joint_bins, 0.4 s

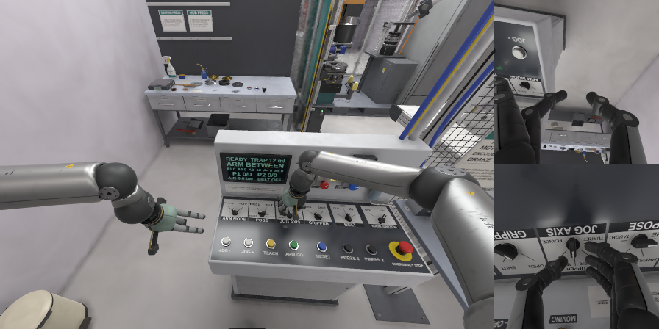R joints 78 34 -98 87 -69 -17 55, 586 -188 968, 17 -1 -99, 5 100 0, 27, tips 0 -23 145, 23 21 147, 0 21 146, -23 22 147. L joints 103 58 -115 135 -70 -24 73, 451 252 1081, 34 0 -94, 0 100 0, 30, tips 0 25 145, 23 -101 131, 0 -23 147, -23 -99 132. Torso joints 905. Base. Head 0 42. Camera 140 0 1639, 74 0 -67, 0 -100 0

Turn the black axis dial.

121 128 126 119 137 126 119 54 128 128 128 128 128 128 128 128 128 128 128 128 128 128 128 128 128 128 128 60 128 128 128 128 128 128 128 128 128 128 128 128 128 128 128 128 128 128
